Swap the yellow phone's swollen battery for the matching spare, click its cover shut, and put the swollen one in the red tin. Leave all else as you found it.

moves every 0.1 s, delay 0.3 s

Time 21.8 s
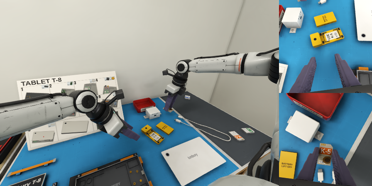C527 R542595386485598514573501568033e595515317 L493593336549581533555500417047e419526251

R500513501 L475499467490500514500e504478492
R500508500 L474498467490500514500e504481492
L474497468491501514500e505482493
R500501500 L476498470491500513500e505484494
L481498475492500510500e505488496
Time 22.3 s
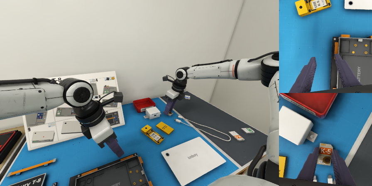C527 R543605389485598515573501568033e594518320 L479592318525595517555500417047e420512246

L487499482494500508500
L493500491
L498500498
hold
hold
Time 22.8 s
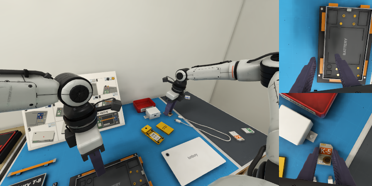C527 R544606390485598515573500568033e594519320 L466591301501600501556500417047e422504242

hold
hold
R500500499
hold
hold
hold
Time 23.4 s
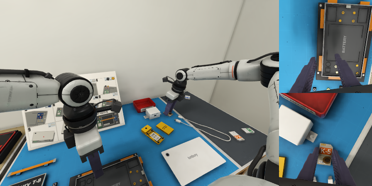C527 R543606389485598515573500568033e594519320 L466591300500600500556500417047e422504242

R500500500500500500514
hold
hold
hold
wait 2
R501494499
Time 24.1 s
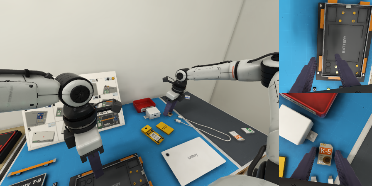C527 R544606389485598515573500568047e594519320 L466591301500600500556500417047e422504242

R504484497500501500500
R514479491499504499500
R528481483497507498500e520499481
R537487478496509498500e521494476
R541494475496510498500e518486473
R543499473496510498500e515481471
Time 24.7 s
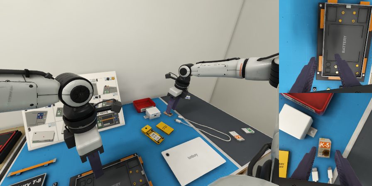C527 R546600387486598515575500566047e598518317 L466591301500600500556500417047e422504242

R545501472496510498500e512480470
R546500472497510498500e509480470
R546500472497509498500e507481471
R545500472496509498500
R545500472496510498500
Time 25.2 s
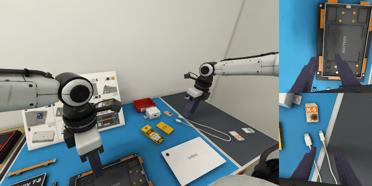C527 R571597372492599511587502550047e607511302 L466591301500600500556500417047e422504242

R544500472496510498500
R544500473496510498500
R544501473496510497500
R543501473496510497500e499492483
R537503476496510498500e499494488
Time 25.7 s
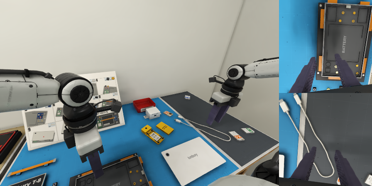C527 R596597357496600506594502533047e611503285 L466591301500600500556500417047e422504242

R527506484497507498500e501498493
R517507490499503499500e501500497 L500500500
Re500500499
R501501499
R500500500
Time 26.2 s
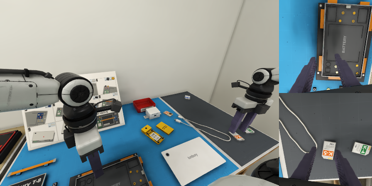C527 R615599345500600500599500517047e612500277 L466591301500600500556500417047e422504242

hold
R501502501499500500495
R501508502
R501512502
R501512501500501499500
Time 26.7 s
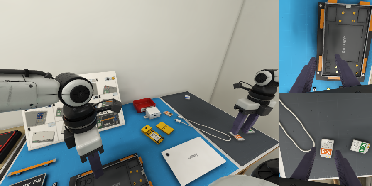C527 R617600344500600500599500517047e612500276 L466591300500600500556500417047e422504242

R501510501
R500508500
R500505500
hold
hold
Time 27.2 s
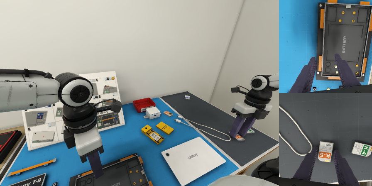C527 R617605345500600500599500516042e613502279 L466591300500600500556500417047e422504242

R500500500500500500480
hold
hold
hold
hold
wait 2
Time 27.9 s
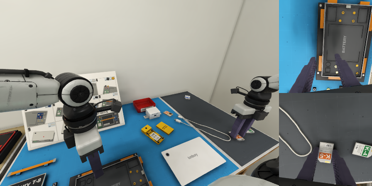C527 R617606345500600500599500516033e613503279 L466591300500600500556500417047e422504242

hold
R496489500500495500500
R492479500500490500500
R487480500500485500500
R483487500500479501500
R479492500500473501500
R476495499499469500500
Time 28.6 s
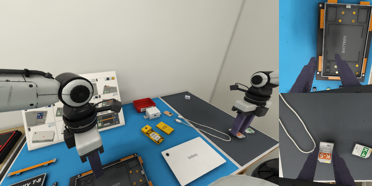C527 R615601345501600500597499526033e613501278 L466591300500600500556500417047e422504242

R470498500499466500500e501503502
R466499500500464501500e501504504
R464500499500463501500
R463500499500462500500
R463500500500462500500
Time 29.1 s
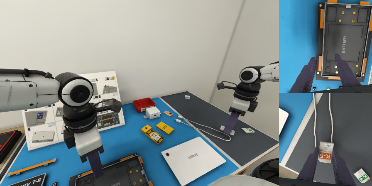C527 R601597345500600499567500575033e614502276 L466591300500600500556500417047e422504242

R463500500500463501500
R464500500500463501500
R464500500500463501500
R463500500500463500500
R463501499500463500500
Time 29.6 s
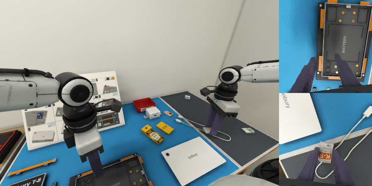C527 R582597344500600500507500600033e615507281 L466591300500600500556500417047e422504242

R463501499500463501500
R463500499500463501500
R463500500500463500500
R463500500500463500500
R463501499499463500500
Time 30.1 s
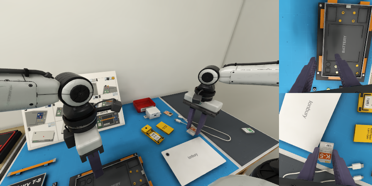C527 R560597344500600500433500574033e615516293 L466591300500600500556500417047e422504242

R463501499499463501500
R464500500500463501500
R465500500500463500500e463562534
R467501500500465500500e466538526
R470501500501467500500e473515519
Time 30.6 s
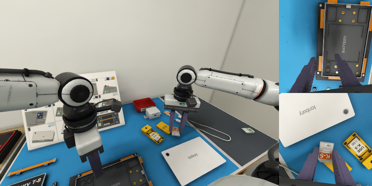C527 R539597344500600499401500511033e608538312 L466591300500600500556500417047e422504242

R477502499500471501500e483502512
R484503500500476501500e488497508
R486504500500482501500e491497506
R486505499500486500500e492498506
R489507499500488500500
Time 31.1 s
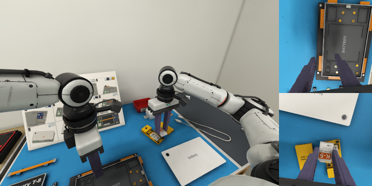C527 R524598343500600500413500451033e592556325 L466591300500600500556500417047e422504242

R493508500500491501500
R496505500500495501500
hold
hold
hold
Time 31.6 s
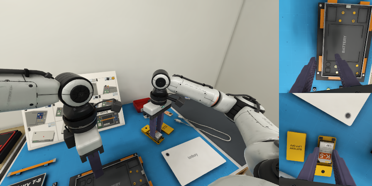C527 R518601343500600500427500432033e588556327 L466591300500600500556500417047e422504242

R501503501
R500506501
R500506500
R500504500
R500504500
R500504500
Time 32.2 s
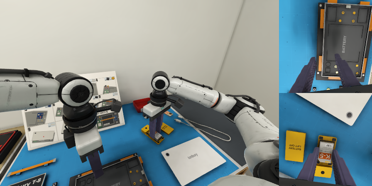C527 R518602344500600500427500431033e588556327 L466591300500600500556500417047e422504242

R500504500
R500506500500500499500
R500509500
R500511500
hold
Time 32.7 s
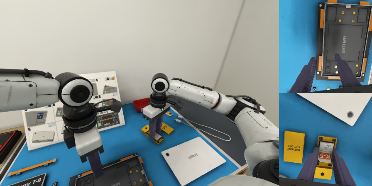C527 R518604344500600500427500431033e589557327 L466591301500600500556500417047e422504242

hold
R500508500
R500504500
R500500500
R500497500
R500496500
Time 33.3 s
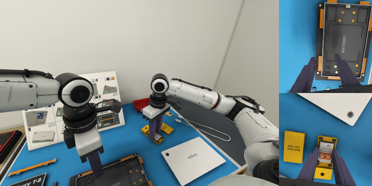C527 R518604344500600500427500431033e588557328 L466591301500600500556500417047e422504243

R500497500
hold
hold
hold
R500502500
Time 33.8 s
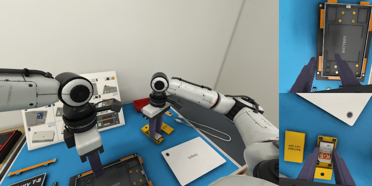C527 R518603344500600500427500431033e588557327 L466591300500600500556500417047e422504242

R500504500500500500514
R500504500
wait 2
R500499500
R502492502500504500500
R504485504500509501514
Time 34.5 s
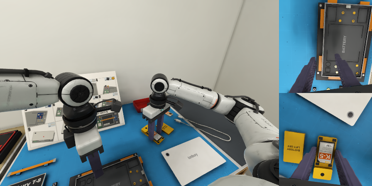C527 R518605344500600500427500431047e588557327 L466591300500600500556500417047e422504242

R505487504500515501500
R505493504500519501500
R504497504501524502500
R503498503500529502500
R503498503500533502500
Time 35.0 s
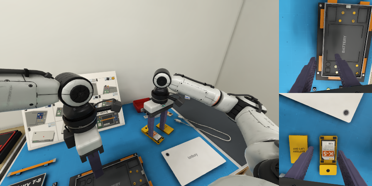C527 R519600345499600500417499445061e589556327 L466591300500600500556500417047e422504242

R503499504500535503500
R504499504500536503500
R504499505500536503500
R504499505500536503500
R505499505500536503500
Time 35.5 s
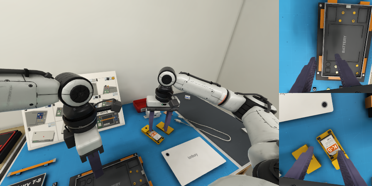C527 R521599347495600502400495502061e593554325 L466591300500600500556500417047e422504242

R506500506500536502500
R506500506500536502500
R505500506499536504500
R505500505498536505500
R506500506498535505500
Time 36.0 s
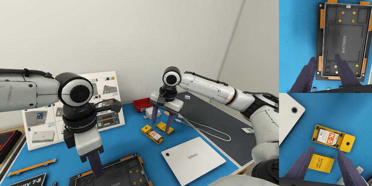C527 R524598350493600506421491560061e597551322 L466591300500600500556500417047e422504242

R506500506498535505500
R506500506497536505500
R506500506497536506500
R505500506498535506500
R505500505498535505500
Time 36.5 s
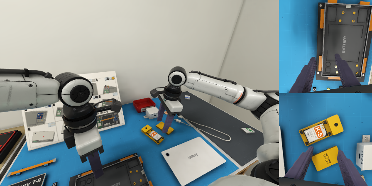C527 R527598353489599509478489597061e602548319 L466591300500600500556500417047e422504242

R505501505498533505500
R505500505498529505500
R505500504498524504500
R504500503498520503500
R502500503499514502500
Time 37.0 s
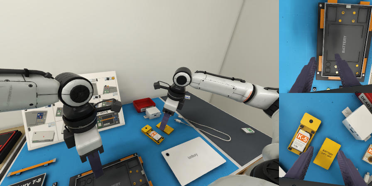C527 R530599357486598513549495587061e606543315 L466591300500600500556500417047e422504242

R502500502500509501500
R501500501500505500500
hold
hold
hold
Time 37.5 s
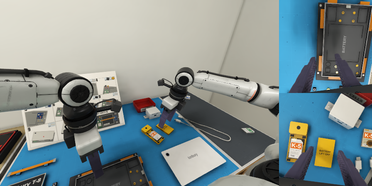C527 R532598358486598516573500569061e608541313 L466591300500600500556500417047e422504242

R500507500
R500514500500499501500
R500515500
R500512500
R500509500
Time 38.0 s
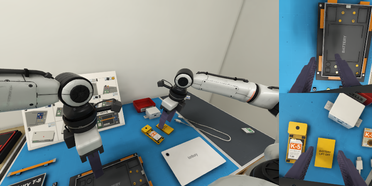C527 R532600358486598515573499568061e607542313 L466591300500600500556500417047e422504242

R500506500
hold
hold
R500500500500500500475
hold
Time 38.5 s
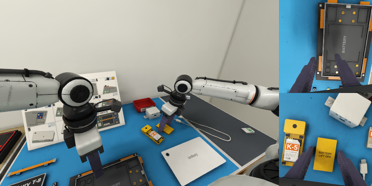C527 R532606358485598515572500569061e608541312 L466591300500600500556500417047e422504242

hold
hold
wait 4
R498492498
R494484494
R486484486
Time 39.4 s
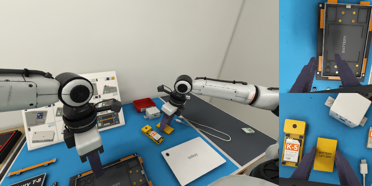C527 R532606358485598515572500569047e608541312 L466591300500600500556500417047e422504242

R478488478
R475494476
R476499477e484515515
R482503482499500500500e487510511
R489505489
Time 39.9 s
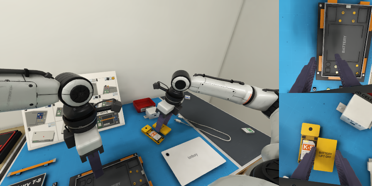C527 R524599351485598516573500569047e605544315 L466591300500600500556500417047e422504242

R494504494
hold
R500500500
hold
hold
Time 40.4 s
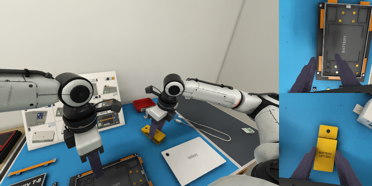C527 R517601344486598515573500569047e600550320 L466591300500600500556500417047e422504242

R500503501
R500506501
R499506501500499500500
R499504501
R500504500
R500504500
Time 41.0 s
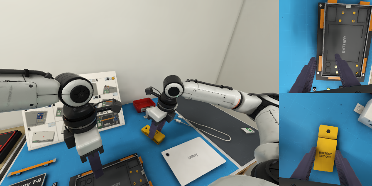C527 R517602344485598515572500569047e600550320 L466591300500600500556500417047e422504242

R500504500
R500505500
R500508500
R500512500
R500515500
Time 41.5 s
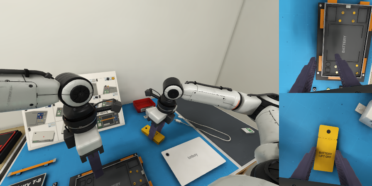C527 R517604344485598515572500569047e600550320 L466591301500600500556500417047e422504242

R500517500
hold
hold
R501514500
R500510500
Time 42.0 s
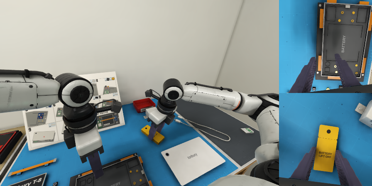C527 R517605345484597516572500569047e600550321 L465591301500600500556500417047e422504243

R500506500
R500502500
R500499500
R500496500
R500496500
hold
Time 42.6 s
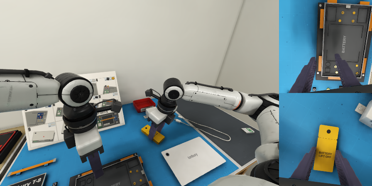C527 R517604344485598516572500569047e600550320 L466591300500600500556500417047e422504242

hold
hold
R501488501
R503476504500501500500
R508469513500503500500
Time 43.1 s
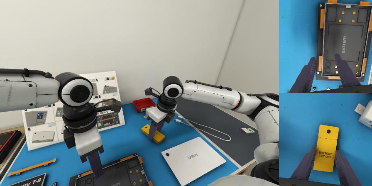C527 R517603344485598515572500569047e600550320 L466591300500600500556500417047e422504242

R514469524500504500500
R521478534500505500500
R525490540500506499500
R527497543501506499500
R527499544501505500500
